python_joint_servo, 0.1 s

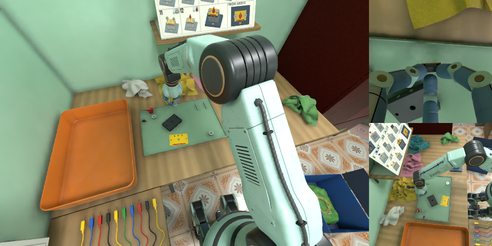R joints -16 37 77 -4 51 130, 568 163 57, 8 1 -100, -37 -93 -4, 7, tips 0 -14 147, 14 9 146, -4 2 145. Torso joints 196. Base. Camera 47 198 633, 55 -10 -83, -18 -98 0
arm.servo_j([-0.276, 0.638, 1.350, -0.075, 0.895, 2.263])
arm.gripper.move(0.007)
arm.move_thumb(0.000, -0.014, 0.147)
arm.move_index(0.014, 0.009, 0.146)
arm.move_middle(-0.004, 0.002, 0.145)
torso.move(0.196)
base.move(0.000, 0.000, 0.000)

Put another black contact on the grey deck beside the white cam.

arm.servo_j([-0.221, 0.505, 1.544, -0.065, 0.825, 2.210])
arm.gripper.move(0.000)
arm.move_thumb(0.000, -0.012, 0.146)
arm.move_index(0.011, 0.006, 0.145)
